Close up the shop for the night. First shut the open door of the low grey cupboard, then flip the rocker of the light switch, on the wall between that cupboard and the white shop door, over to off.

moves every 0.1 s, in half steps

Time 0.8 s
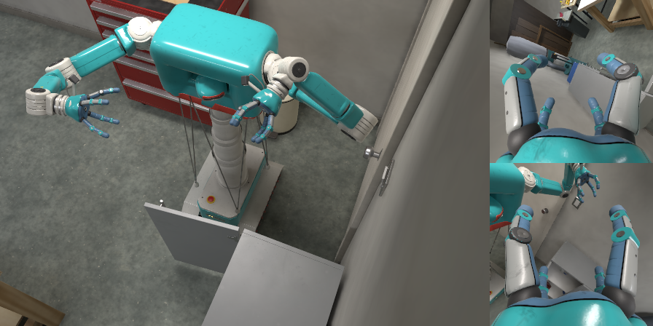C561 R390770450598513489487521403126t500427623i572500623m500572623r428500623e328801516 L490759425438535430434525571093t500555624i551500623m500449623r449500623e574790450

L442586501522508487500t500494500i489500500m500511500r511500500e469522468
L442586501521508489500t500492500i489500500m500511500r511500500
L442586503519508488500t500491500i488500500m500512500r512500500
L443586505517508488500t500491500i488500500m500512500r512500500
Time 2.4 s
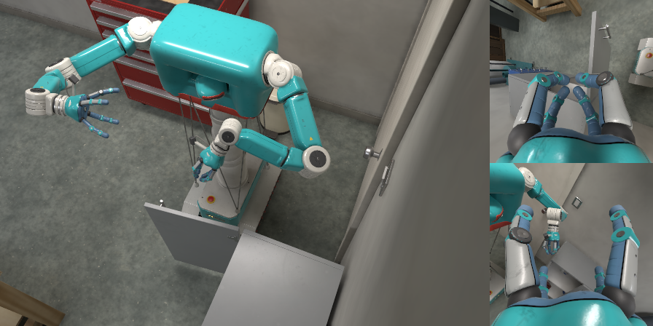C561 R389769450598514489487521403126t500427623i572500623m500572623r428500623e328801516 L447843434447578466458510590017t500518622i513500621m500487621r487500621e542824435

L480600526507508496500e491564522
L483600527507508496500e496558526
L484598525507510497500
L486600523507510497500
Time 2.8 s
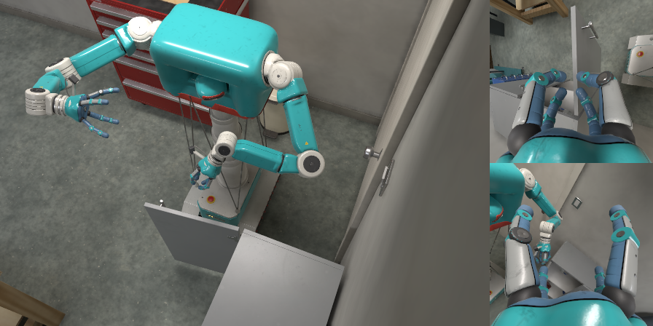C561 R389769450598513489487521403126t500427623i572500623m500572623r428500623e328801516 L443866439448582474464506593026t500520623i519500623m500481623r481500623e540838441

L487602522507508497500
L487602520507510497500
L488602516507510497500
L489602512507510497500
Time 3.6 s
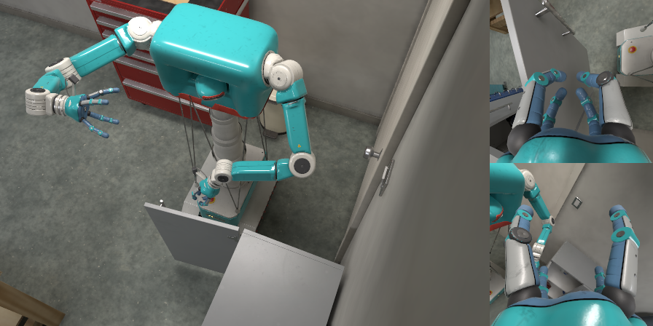C561 R389769450598513489487521403126t500427623i572500623m500572623r428500623e328801516 L438914444449585489480500598026t500520623i519500623m500480623r480500623e537853451

L500552502500506500500
L502530500
hold
hold
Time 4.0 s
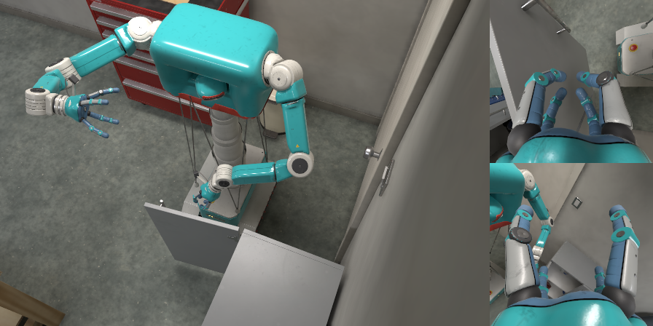C561 R389769450598513489487521403126t500427623i572500623m500572623r428500623e328801516 L438920444449585490481500598026t500520623i519500623m500480623r480500623e535855453

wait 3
L501496502
hold
hold
L499496498t500499500i499500500
L492502480496500499500t500495500i495500500m500504500r504500500
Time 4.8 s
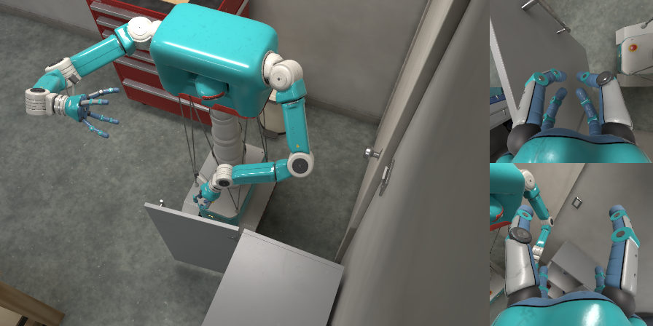C561 R389769450598513489487521403126t500427623i572500623m500572623r428500623e328801516 L438920444449585490481500598026t500520623i519500623m500480623r480500623e535855453

L486508462492498498500
L485506459490496498500t500495500i495500500m500505500r505500500
L486502462490494498500t500495500i494500500m500505500r505500500
L486500462492494498500t500495500i494500500m500505500r505500500
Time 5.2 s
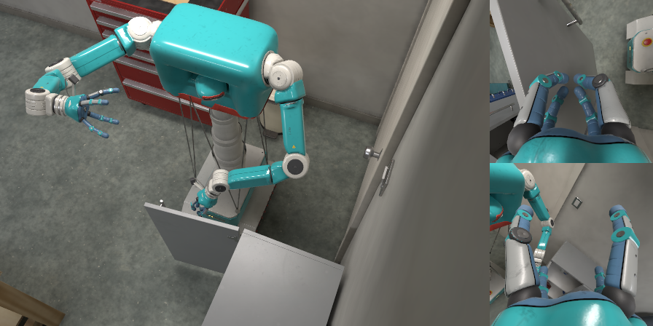C561 R389769450599513489487521403126t500427623i572500623m500572623r428500623e328801516 L436921436450585484479506598016t500514623i514500623m500485623r485500623e531855452

L485498459493496496500t500495500i494500500m500505500r505500500
L480498452491496496500t500495500i494500499m500505500r505500500
R500498500 L477498439489494495500t500495500i494500500m500504501r505500500
L482496428489492493500t500495500i494500500m500504501r505500500
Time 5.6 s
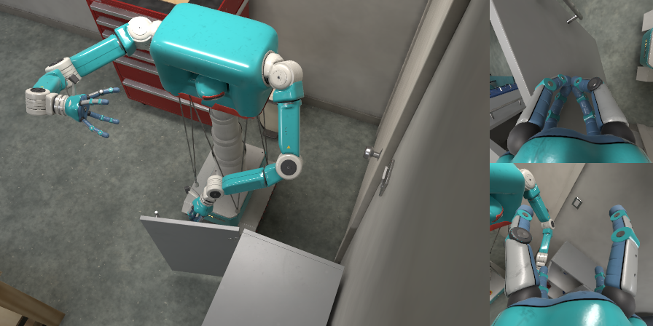C561 R389769450598513489487521403126t500427623i572500623m500572623r428500623e328801516 L432922426454585477475513596003t500508623i508500624m500492623r490500623e524854450

L490498422488492489500t500495500m500505500r506500500
L496498419486492489500t500497498i494500497m500503498r504500498
L503498418488490489500t500493496i489500494m500509495r509500495
L511498418489490487500
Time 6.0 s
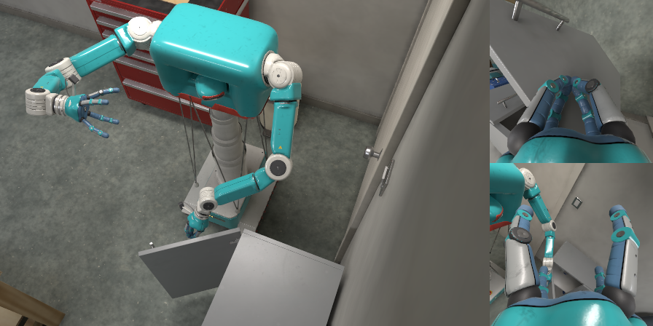C561 R389769450598513489487521403126t500427623i572500623m500572623r428500623e328801516 L430921408462586466470523593000t500507624i507500625m500493624r492500624e514850447

L519498420489490485500t500493497i490500495r508500496
L528500424489490485500m500508496
L535498428489488485500
L540498433491488486500t500494497
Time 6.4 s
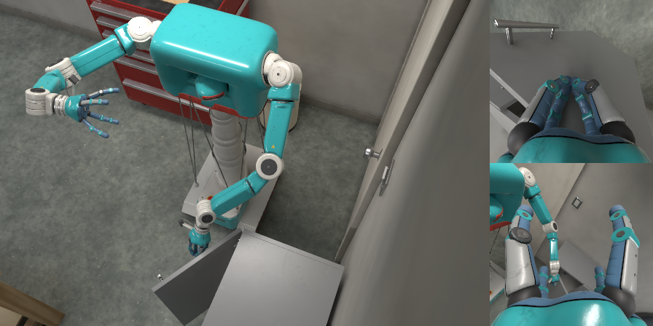C561 R389769450598513489487521403126t500427623i572500623m500572623r428500623e328801516 L437921388476586455466536587000t500506624i507500625m500494624r492500624e507845445

L540498442491490486500i491500495
L540498454493492486500
L540496462495492488500
L535498471494492490500m500507496
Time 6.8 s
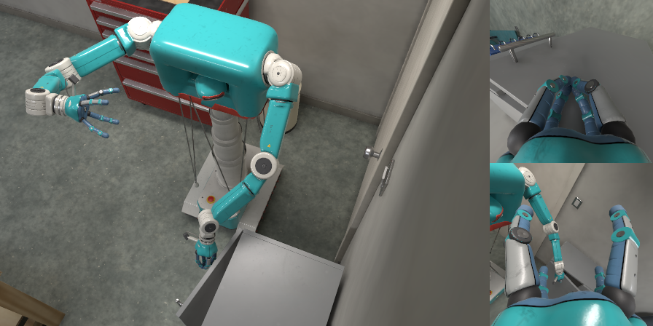C561 R389769450599513489487521403126t500427623i572500623m500572623r428500623e328801516 L446921377488586450463543582000t500506624i507500625m500494624r492500624e503843444

L530498476494494490500
L525496483496496493500t500495496
L519496488497496495500r507500496
L514498493i492500495
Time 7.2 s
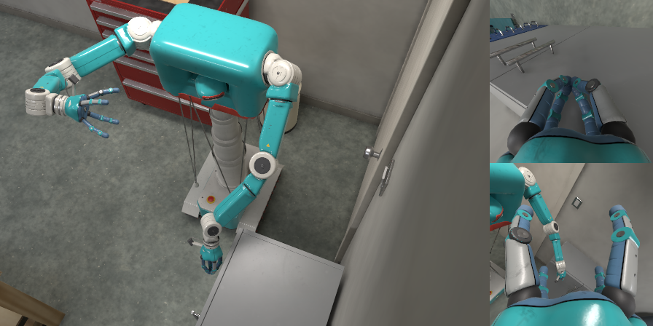C561 R389769450599513489487521403126t500427623i572500623m500572623r428500623e328801516 L452921372495584447463548579000t500506624i507500625m500494624r492500624e502842444

Lt500495497
Li492500496
hold
L500496502
Li492500496
Lm500506497
L499496504
hold
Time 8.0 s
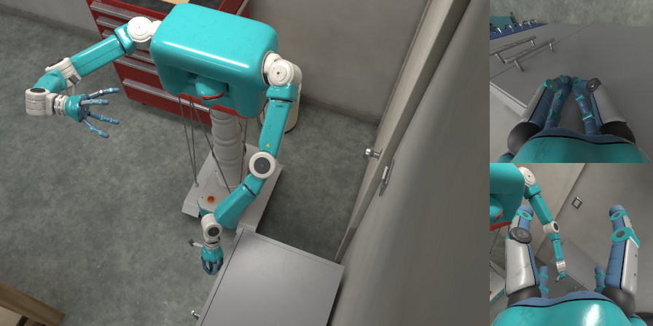C561 R389769450599513489487521403126t500427623i572500623m500572623r428500623e328801516 L452921372495584446463548579000t500506623i507500625m500494624r492500624e502842444

hold
hold
L489486504502502509500i493500496
L476470507506504520500e531500491
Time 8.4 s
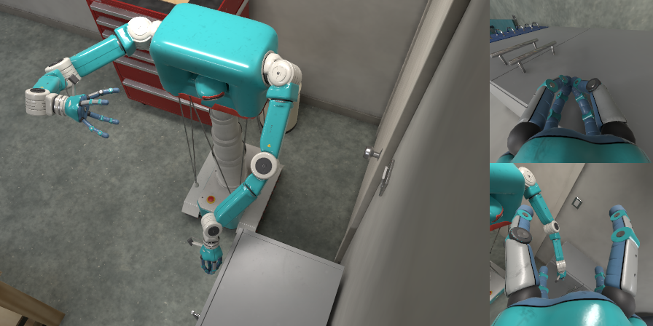C561 R389769450599513489487521403126t500427623i572500623m500572623r428500623e328801516 L450920372491585448461545580000t500506623i507500624m500494624r492500624e503842443

L476454507506506528500t500496497m500506496r506500497
L483446504504508534500
L492440500503508538500
L502438499501506539500
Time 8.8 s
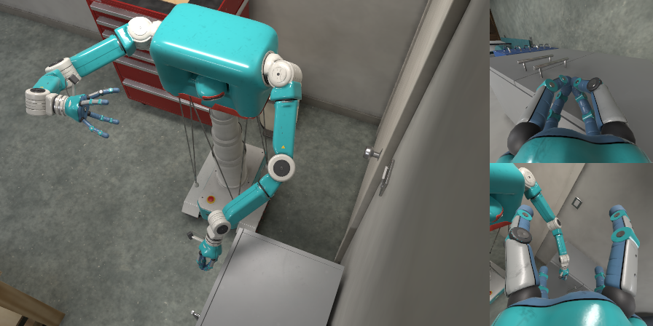C561 R389769450599513489487521403126t500427623i572500623m500572623r428500623e328801516 L446910373470582451457534584000t500507623i507500624m500493623r492500624e517841440

L517438498497506538500m500506497
L526436496495504538500
L534438494495502540500m500505497
L540444495493500539500
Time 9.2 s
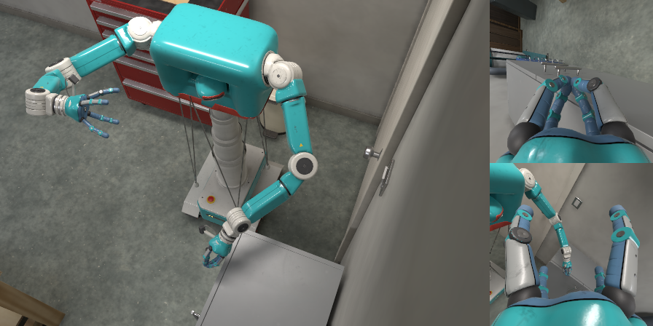C561 R389769450599513489487521403126t500427623i572500623m500572623r428500623e328801516 L452895372443565450450521584000t500507623i507500624m500493623r492500624e535840441

L546448494491496537500
L550450495491494537500i494500496
L554452496491494537500
L558454499489494537500t500496498
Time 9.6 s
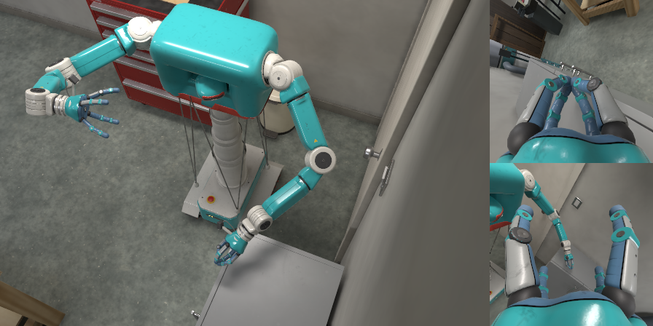C561 R389769450599513489487521403126t500427623i572500623m500572623r428500623e328801516 L463884371430544443442512581000t500507623i508500624m500493623r492500624e551841446

L559458502487492536500
L561460504487490536500
L562462506489490537500i494500497
L561464510487490536500
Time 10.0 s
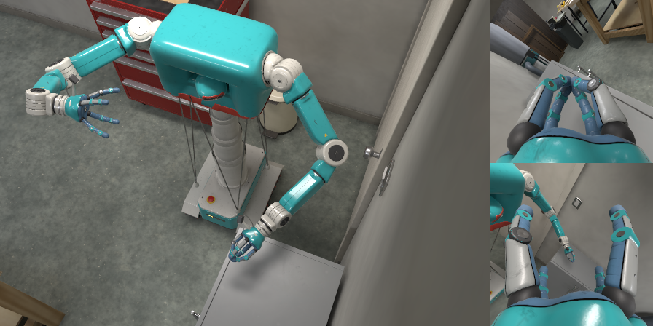C561 R389769450599513489487521403126t500427623i572500623m500572623r428500623e328801516 L476875372426519436435502576000t500507623i508500624m500493623r492500624e562844456

L561464512487488536500
L560466516487488536500
L557468518488486534500
L555468519488484534500
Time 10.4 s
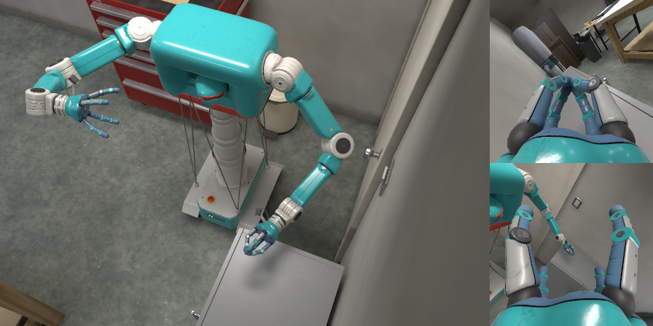C561 R389769450599513489487521403126t500427623i572500623m500572623r428500623e328801516 L489868375431493428429490570000t500507623i508500624m500493623r492500624e569849466

L555466519488484534500
L553466521488484534500
L553466521488480532500
L553468519489478530500t500497498
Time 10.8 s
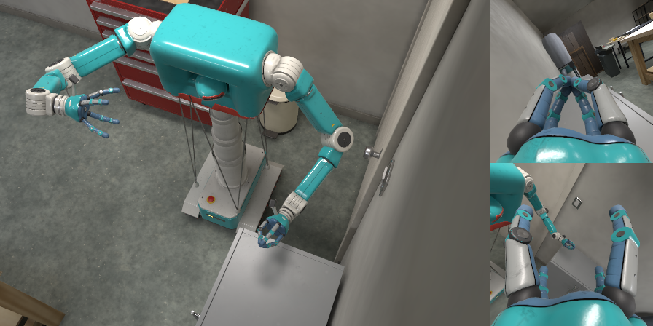C561 R389769450599513489487521403126t500427623i572500623m500572623r428500623e328801516 L501860379446471421424477561000t500507623i508500624m500493623r492500624e570856477

L551466518489478530500
L549464518491476531500
L549462518491476531500
L551460518491476529500m500505497
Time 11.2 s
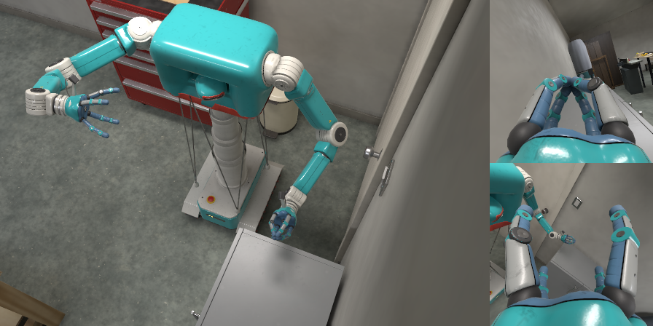C561 R389769450599513489487521403126t500427623i572500623m500572623r428500623e328801516 L512852383468455416421463549000t500507623i508500624m500493623r492500624e567863488

L552460516492474527500
L552458516494472527500
L554456517494472527500
L555452519494474527500
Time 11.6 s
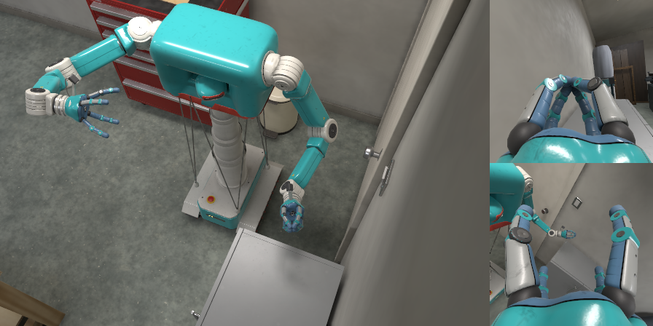C561 R389769450599513489487521403126t500427623i572500623m500572623r428500623e328801516 L525843386496447415422449535000t500507623i508500624m500493623r492500624e560870496

L555450519492474527500
L557448522492472527500m500504497r505500497
L558446524494472527500
L560442526494472527500
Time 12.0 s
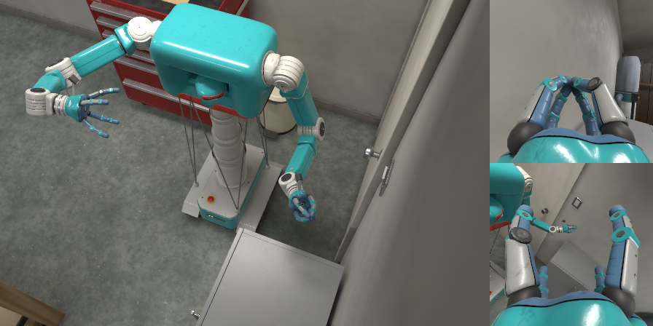C561 R389769450599513489487521403126t500427623i572500623m500572623r428500623e328801516 L538832391524445420428435523001t500507623i508500624m500493622r492500623e550875501

L561442531492472527500i495500497
L562442535492474527500
L563442539492474527500t500500499i500500501m500499501r502500500
L564442544491474529500i500500501
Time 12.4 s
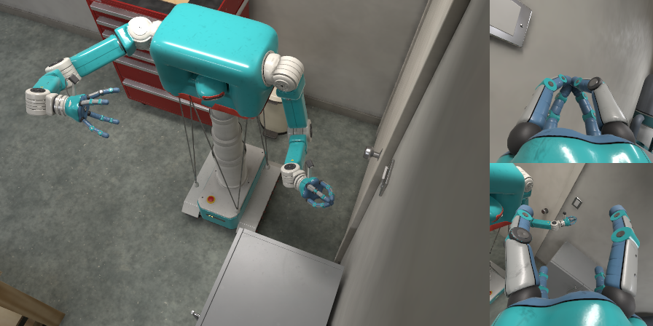C561 R389769450599513489487521403126t500427623i572500623m500572623r428500623e328801516 L551821398547448429437423515001t500507623i508500624m500492622r492500623e539878501

L563446548493474529500i499500500r503500500
L560448551493474529500t500501500m500501500
L559454555495476530500
L555460556495478530500t500505500m500500499
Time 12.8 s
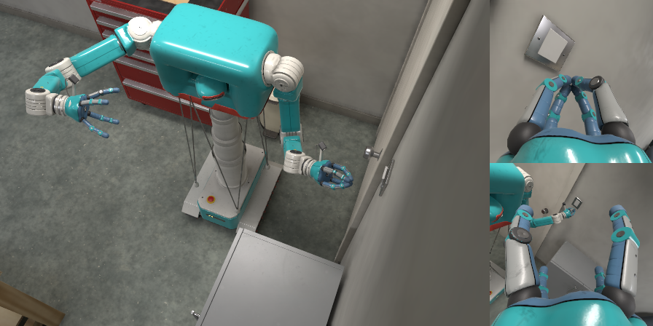C561 R389769450599513489487521403126t500427623i572500623m500572623r428500623e328801516 L566810411573460444457410508005t500509623i508500624m500491624r492500625e530879497

L542470547496484526500t500496495i489500491m500510492r514500491
L529482535500490518500t500486489i477500481m500521482r525500480
L516490520500494510500t500479485i471500472m500528474r531500471
Lt500487492i479500483m500520484r523500481
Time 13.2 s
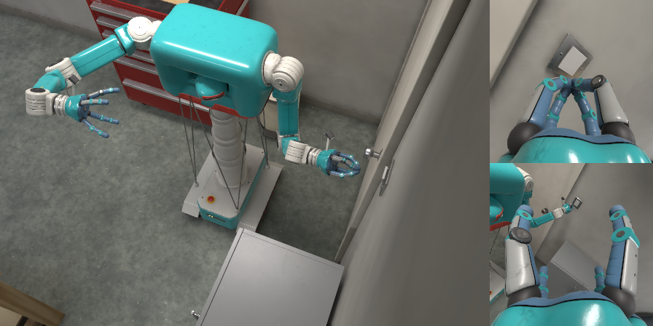C561 R389769450599513489487521403126t500427623i572500623m500572623r428500623e328801516 L572807417580469450467406506000t500507619i505500621m500494620r496500622e527878492

Lt500495497i488500492m500511493r514500490
Lt500502501i498500499m500501499r504500497
Lt500503501i501500500m500499500r501500499
hold
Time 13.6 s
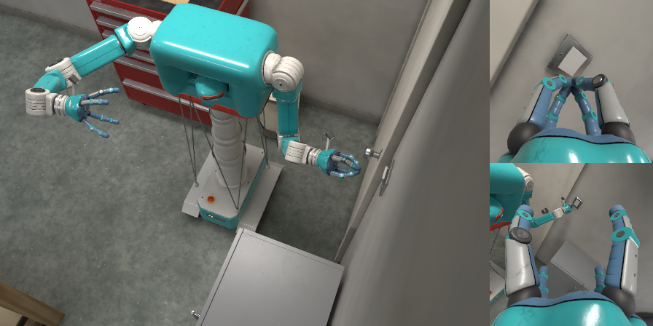C561 R389769450598513489487521403126t500427623i572500623m500572623r428500623e328801516 L572807417581469450467406506006t500510620i507500622m500491621r494500622e527878492

hold
Li498500499r503500498
Lt500499499i499500500m500501500
Lt500490499i504500504m500497503r499500501
Lt500478495i508500506m500494506r490500506
Lt500474491i513500507m500488508r488500507
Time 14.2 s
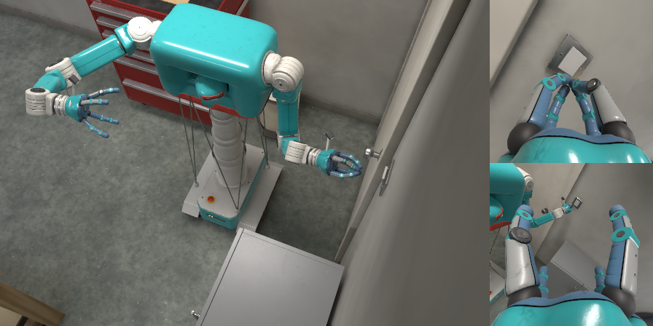C561 R389769450598513489487521403126t500427623i572500623m500572623r428500623e328801516 L572807417581469450467406506003t500504621i511500625m500487624r491500625e527878492

Lt500476488i507500505m500486507r486500507
Lt500487492i504500503m500496503r495500503
Lt500493496i499500501
Lt500498499i498500499m500500499r503500499
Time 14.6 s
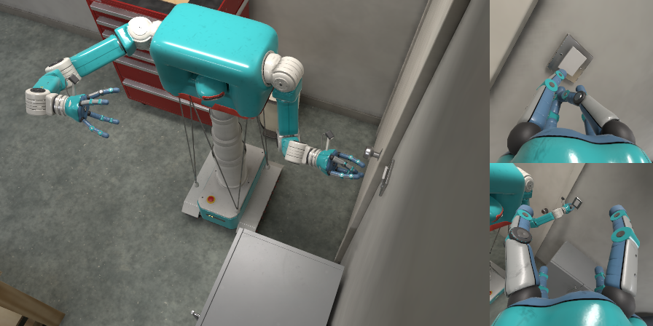C561 R389769450598513489487521403126t500427623i572500623m500572623r428500623e328801516 L572807417581469450467406506000t500480611i519500630m500476631r480500631e527878492

Lt500503502i491500491m500507493r505500493
Lt500509505i495500480m500508480r504500480
Lt500517510i503500468m500506467r498500467
Lt500515509i510500470m500500467r494500471
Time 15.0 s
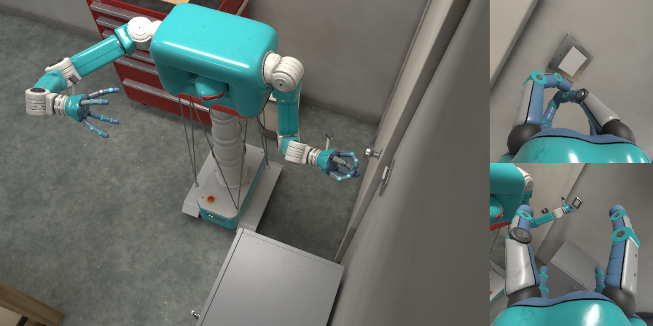C561 R389769450598513489487521403126t500427623i572500623m500572623r428500623e328801516 L572807417581469450467406506000t500479605i512500604m500475615r487500604e527878492

Lt500514511i509500484
Lt500518517m500505482r497500491
Lt500523522i503500497m500506486r497500496
Lt500520521m500506488
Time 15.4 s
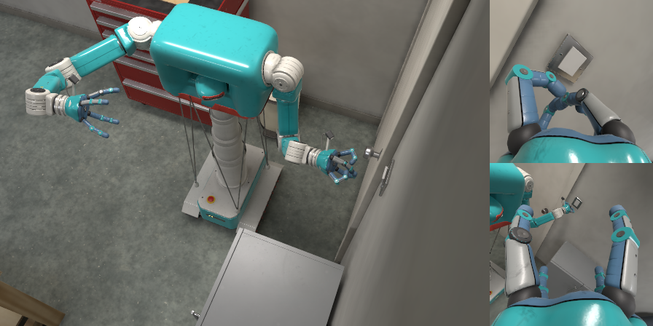C561 R389769450599513489487521403126t500427623i572500623m500572623r428500623e328801516 L572807417581469450467406506000t500481604i519500592m500470605r482500591e527878492

L504490499t500523523
L510478492t500512509i500500499m500504494
L513468489t500505504m500503495
L515466487m500503496
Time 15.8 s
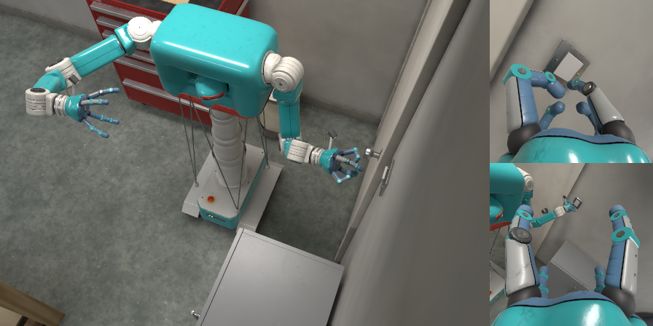C561 R389769450598513489487521403126t500427623i572500623m500572623r428500623e328801516 L573803415581468450467406506009t500500622i520500591m500477594r481500591e529877487

L518468486t500501501
L517472488t500500501
L517476490m500501499
L516480492m500502500
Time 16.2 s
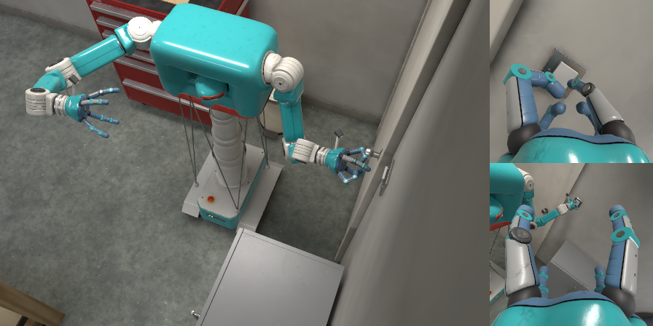C561 R389769450598513489487521403126t500427623i572500623m500572623r428500623e328801516 L578796412581469450467406506008t500501623i520500591m500479591r481500591e533874480

L516486492t500499500
L516490493m500501500
L511494496
hold
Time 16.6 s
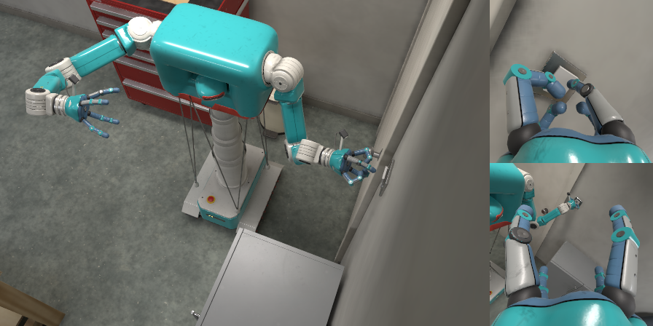C561 R389769450598513489487521403126t500427623i572500623m500572623r428500623e328801516 L580795410581469450467406506006t500500623i520500591m500481591r481500591e535872478

L502498500
hold
L501498502
hold
hold
L501498502
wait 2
L509498498
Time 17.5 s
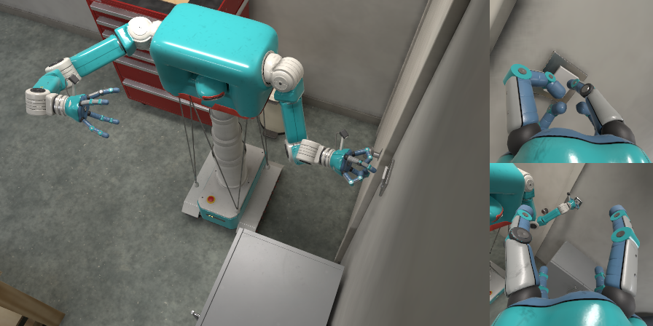C561 R389769450598513489487521403126t500427623i572500623m500572623r428500623e328801516 L581795410581469450467406506006t500500623i520500591m500481591r481500591e536873478

L518498494
L522498493
L520498494
L515498495
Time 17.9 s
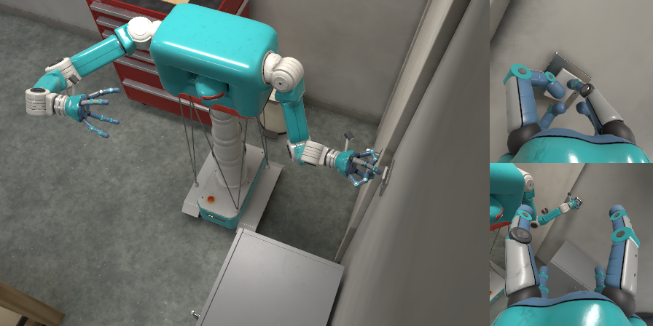C561 R389769450598513489487521403126t500427623i572500623m500572623r428500623e328801516 L584795409581469450467406506006t500500623i520500591m500481591r481500591e538872477

L514498495
L511498496
L509498498
L506498499
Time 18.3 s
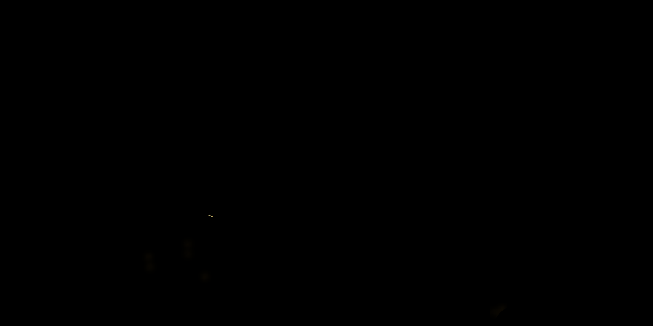C561 R389769450599513489487521403126t500427623i572500623m500572623r428500623e328801516 L586795408580468450467406506005t500499623i520500591m500481591r481500591e540871477

hold
Lt500501501
Lt500502501
L504500501
L488502507
L466504515t500502501
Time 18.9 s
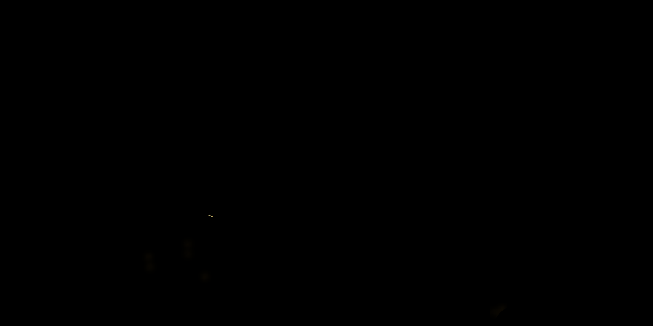C561 R390769450598513489487521403126t500427623i572500623m500572623r428500623e328801516 L586796408581469450467406506006t500500623i520500591m500481591r481500591e539872477

L442508519t500500501
L428516518t500499500
L426526516
L430530510
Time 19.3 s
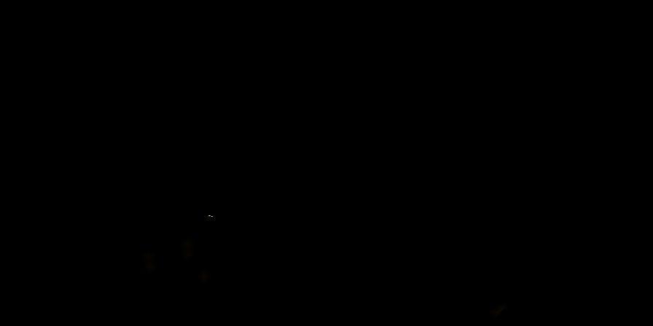C561 R389769450598513489487521403126t500427623i572500623m500572623r428500623e328801516 L571800412581469450467406506006t500500624i520500591m500481591r481500591e528875482

L439530506
L448530504
L458524503
L471516501
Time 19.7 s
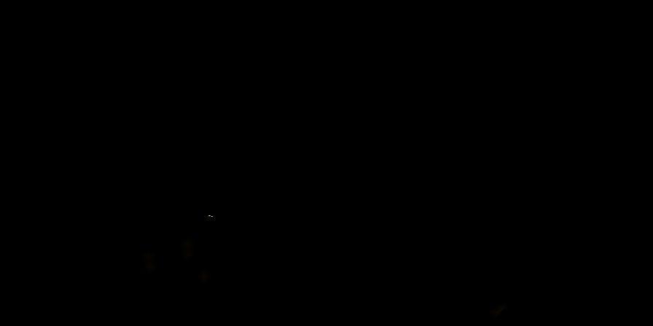C561 R389769450598513489487521403126t500427623i572500623m500572623r428500623e328801516 L559806412580468450467406506006t500500623i520500591m500481591r481500591e519877488

L485508501
hold
hold
hold
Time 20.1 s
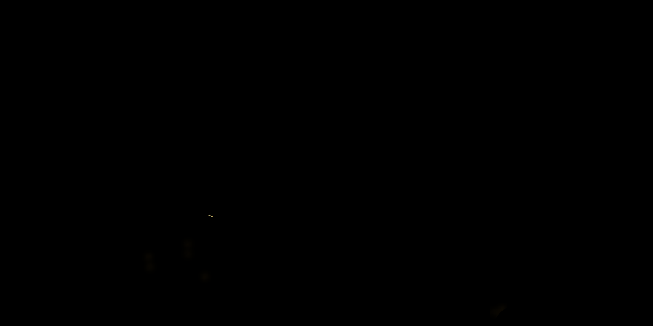C561 R389769450598513489487521403126t500427623i572500623m500572623r428500623e328801516 L557808412581468450467406506006t500500623i520500591m500481591r481500591e518877489

hold
hold
hold
hold
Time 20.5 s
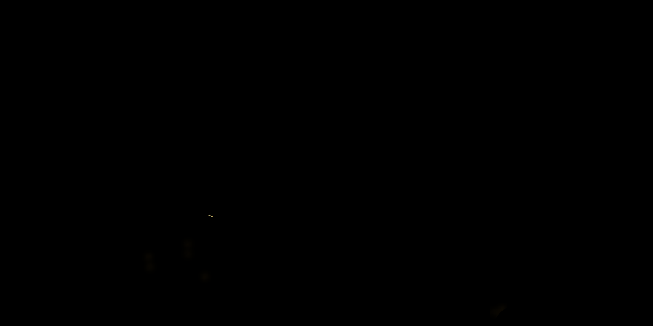C561 R389769450599513489487521403126t500427623i572500623m500572623r428500623e328801516 L557808412580468450467406506006t500500623i520500591m500481591r481500591e518877489

hold
hold
hold
hold
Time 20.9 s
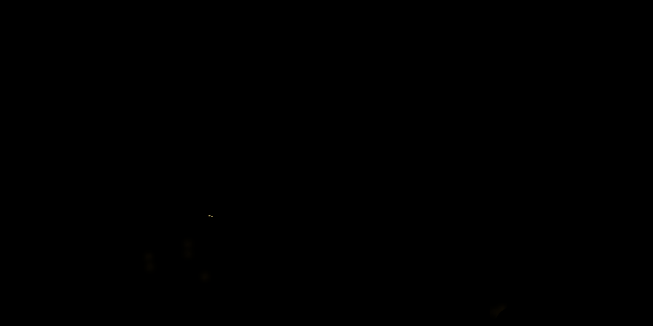C561 R389769450599513489487521403126t500427623i572500623m500572623r428500623e328801516 L557808412580468450467406506006t500500623i520500591m500481591r481500591e518877489

done
